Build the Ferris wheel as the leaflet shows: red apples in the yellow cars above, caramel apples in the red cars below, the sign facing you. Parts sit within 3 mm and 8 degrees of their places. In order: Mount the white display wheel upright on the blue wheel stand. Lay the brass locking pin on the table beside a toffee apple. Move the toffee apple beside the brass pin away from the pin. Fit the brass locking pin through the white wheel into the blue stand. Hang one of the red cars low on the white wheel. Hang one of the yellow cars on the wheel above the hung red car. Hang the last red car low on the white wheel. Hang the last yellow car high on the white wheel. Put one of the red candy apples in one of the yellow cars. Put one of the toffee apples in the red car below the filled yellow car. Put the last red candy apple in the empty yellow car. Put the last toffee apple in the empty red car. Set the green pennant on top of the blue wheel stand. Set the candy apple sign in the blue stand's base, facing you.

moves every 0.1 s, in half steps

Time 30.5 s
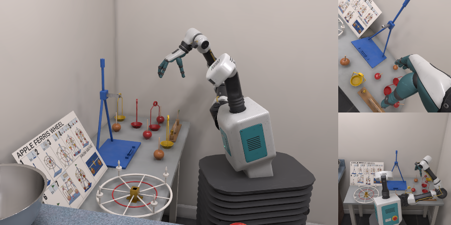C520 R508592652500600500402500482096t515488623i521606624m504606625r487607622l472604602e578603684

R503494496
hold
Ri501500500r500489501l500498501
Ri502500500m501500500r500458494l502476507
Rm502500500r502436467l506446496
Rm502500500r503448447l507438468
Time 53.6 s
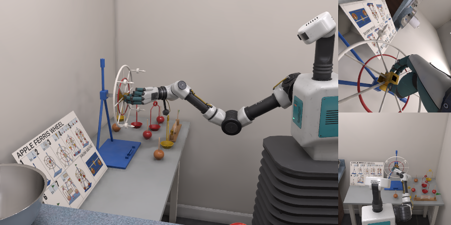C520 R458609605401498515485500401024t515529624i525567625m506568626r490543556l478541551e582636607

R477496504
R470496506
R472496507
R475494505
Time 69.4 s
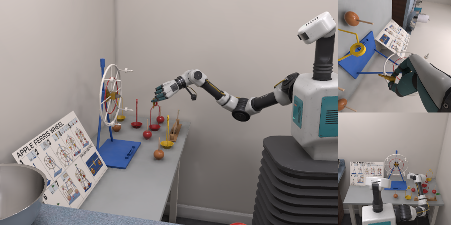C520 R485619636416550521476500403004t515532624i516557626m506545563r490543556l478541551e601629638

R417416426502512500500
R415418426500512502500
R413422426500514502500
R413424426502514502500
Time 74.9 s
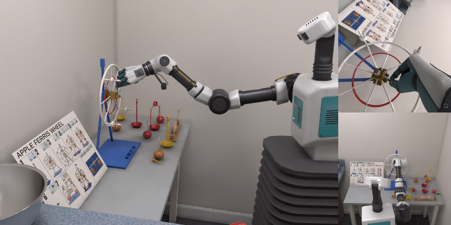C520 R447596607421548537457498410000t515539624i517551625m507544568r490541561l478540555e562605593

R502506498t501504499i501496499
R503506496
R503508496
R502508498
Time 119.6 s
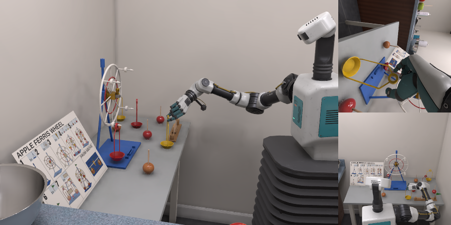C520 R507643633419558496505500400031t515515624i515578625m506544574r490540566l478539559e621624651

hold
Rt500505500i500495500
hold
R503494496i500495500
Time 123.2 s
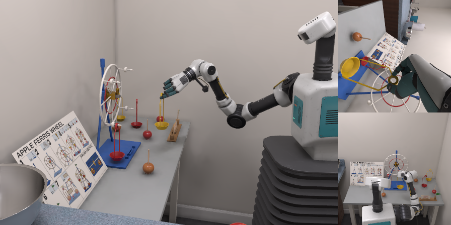C520 R499607609420558516480500402013t516527624i515564625m506545562r490543556l478542551e593634626

hold
Rt502532487 B501499501
B505492510
B514479526
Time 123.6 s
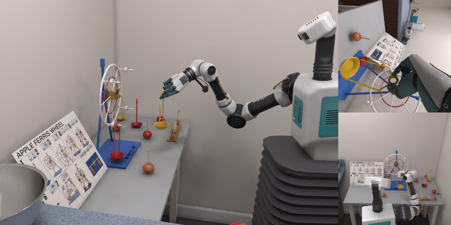C520 R498606608420558515481500402013t516527624i515564625m506545562r490543556l478542551e592634627

B522467541
B526462548
B525464545
B518473533
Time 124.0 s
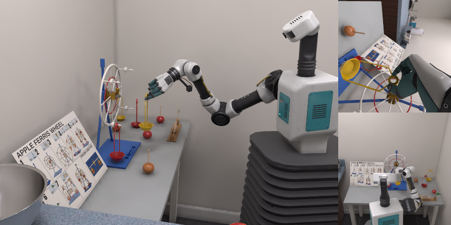C520 R478608604419558505494499400013t515527624i515564625m506545562r490543556l478542551e571634633

B508488515
hold
hold
hold
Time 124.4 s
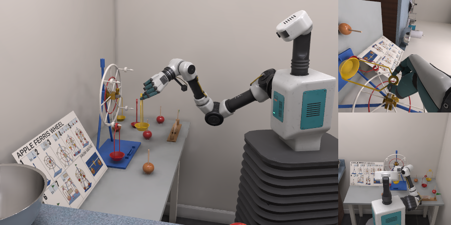C520 R477606599418557503497500400013t515527624i515564625m506545562r490543556l478542551e566635633

hold
hold
hold
hold
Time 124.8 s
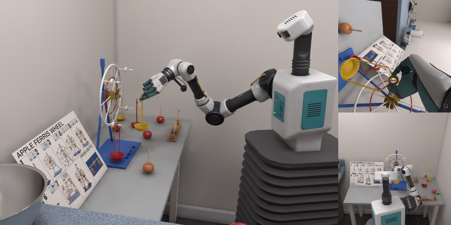C520 R475607601419558503496500400013t515527624i515564625m506545562r490543556l478542551e566634633

hold
hold
hold
R492478480
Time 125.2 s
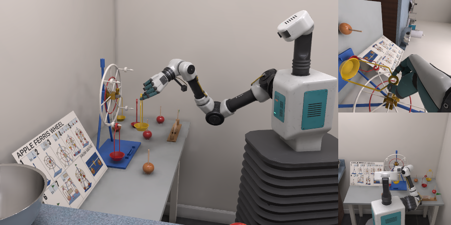C520 R476607601418558503496500400013t515527624i515564625m506545562r490543556l478542551e566634633

R484456460500502500500
R474432436500506500500
R468420424502510500500
R457418420502514500500
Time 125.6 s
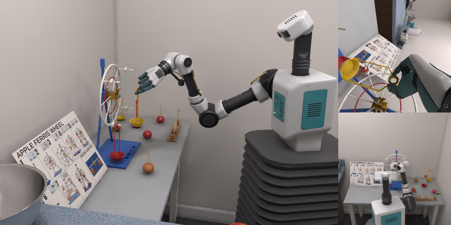C520 R470596590419558506493500400013t515527624i515564625m506545562r490543556l478542551e553629611

R449430427500516500500
R452450444500512500500
R460468464502508502500
R477484483502504502500
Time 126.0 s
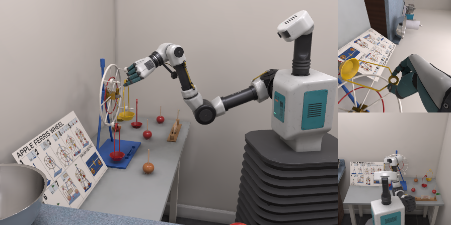C520 R460585578420558513485500401013t515527624i515564625m506545562r490543556l478542551e546617591

R493492495
hold
hold
hold
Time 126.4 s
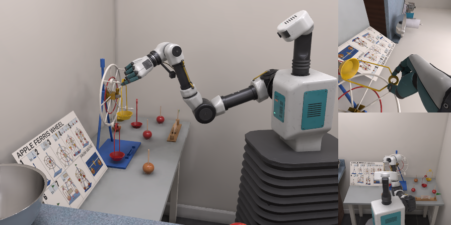C520 R458585578420558513484500401013t515527624i515564625m506545562r490543556l478542551e545616590

hold
R488500500497502504500
R473502501495506507500
R463500503495504505500
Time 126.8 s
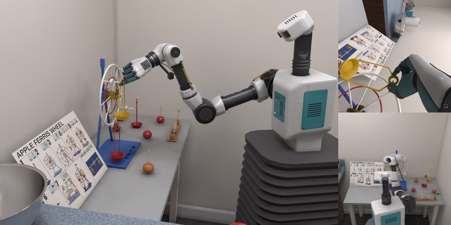C520 R455585578419556514482498402013t515527624i515564625m506545562r490543556l478542551e545617590

R463498503
R473500505500500502500
R485506501
R494504499
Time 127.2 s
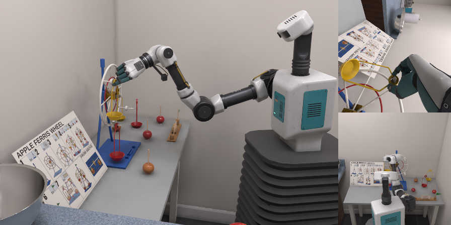C520 R449586579418556513482497402013t515527624i515564625m506545562r490543556l478542551e544614591

R500500498
hold
hold
Rt503524492i504476491
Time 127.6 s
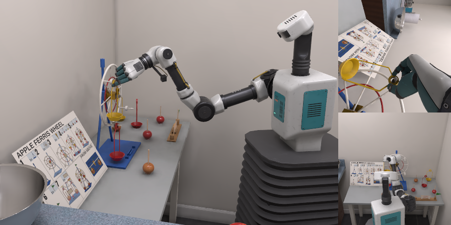C520 R449587579418556513482497402013t515527624i515564625m506545562r490543556l478542551e545615591

Rt501509498i501492498
Rt500499500i500501500
Rt500497500i500503500
Rt500495500i500504500
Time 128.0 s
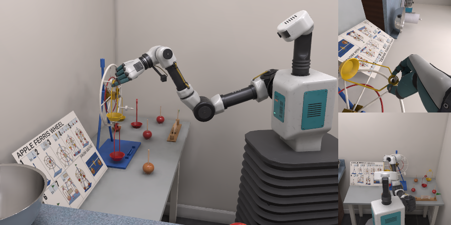C520 R449587579418556513482497402017t515525624i516567625m506545562r490543556l478542551e545615591

Rt500488500i500512500m500499505r500498504l501498502
Rt500490500i499512500m500498507l500499503
Rt500494500i500507500m500499509r500498507l501498506
Rt500499500i500501500m500500506r500500504
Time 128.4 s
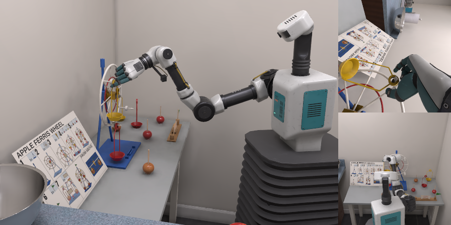C520 R449587579418556513482497402032t515515624i515579626m506543569r490541560l478540554e545615591

Rt500501500m500500505r500500502l500500503
Rr500500502l500500502
Rr500500502l500500502
hold
Rr500500502
hold
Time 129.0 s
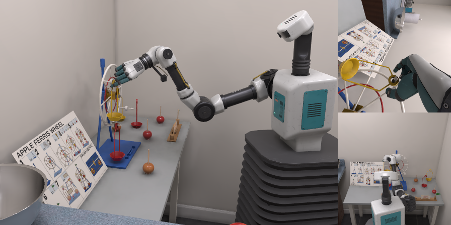C520 R449587579418556513482497402030t515515624i515578626m506543574r490541565l478540559e545615591

R507494497r500499501
R524482495
R544470494498502500500
R563466502488506498500
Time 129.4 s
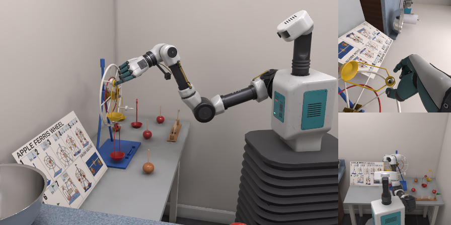C520 R454583578418556513481495402030t515515624i515578626m506543574r490540566l478540559e545615590

R572472518477514493500
R570488547462524488500
R559506571452530486500
R543520582445536487500
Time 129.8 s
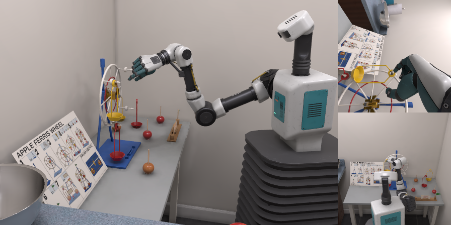C520 R468583589425565510463470412030t515515624i515578626m506543574r490540566l478540559e549624601

R529524581447536489500
R519528579447538491500
R513530578446538495500
R509532579445540497500
